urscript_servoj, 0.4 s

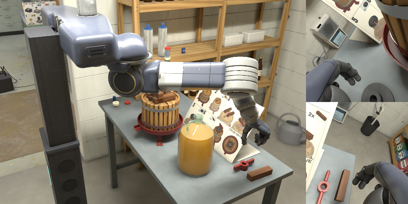R joints 41 93 -126 78 69 -37 75, 587 -260 945, -10 12 -99, 95 -28 -13, 48, tips 15 15 124, 24 78 125, 6 78 125, -10 40 66, -21 39 60. L joints 68 60 -93 51 101 -48 -62, 524 429 847, -3 1 -100, -85 53 4, 56, tips 15 -11 124, 24 -82 125, 7 -83 126, -10 -40 66, -22 -39 60. Torso joints 688. Base. Camera -205 -901 1604, 41 79 -46, 89 -46 0
servoj([0.7070, 1.6257, -2.1991, 1.3637, 1.2011, -0.6499, 1.3097]) # right
rq_move(128) # right
set_thumb([0.015, 0.015, 0.124]) # right
set_index([0.024, 0.078, 0.125]) # right
set_middle([0.006, 0.078, 0.125]) # right
set_ring([-0.010, 0.040, 0.066]) # right
set_little([-0.021, 0.039, 0.060]) # right
servoj([1.1836, 1.0449, -1.6306, 0.8842, 1.7599, -0.8304, -1.0847]) # left
rq_move(106) # left
set_thumb([0.015, -0.011, 0.124]) # left
set_index([0.024, -0.082, 0.125]) # left
set_middle([0.007, -0.083, 0.126]) # left
set_ring([-0.010, -0.040, 0.066]) # left
set_little([-0.022, -0.039, 0.060]) # left
set_torso([0.688])
set_base([0.000, 0.000, 0.0000])

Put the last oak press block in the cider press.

servoj([0.5697, 1.5013, -2.1929, 1.1656, 1.1595, -0.8777, 1.7970]) # right
set_ring([-0.010, 0.041, 0.065]) # right
servoj([1.1565, 0.9911, -1.6358, 0.8211, 1.7487, -0.7540, -1.0860]) # left
rq_move(105) # left
set_middle([0.006, -0.083, 0.126]) # left
set_little([-0.021, -0.039, 0.060]) # left
set_torso([0.687])
set_base([0.000, 0.000, -0.0001])
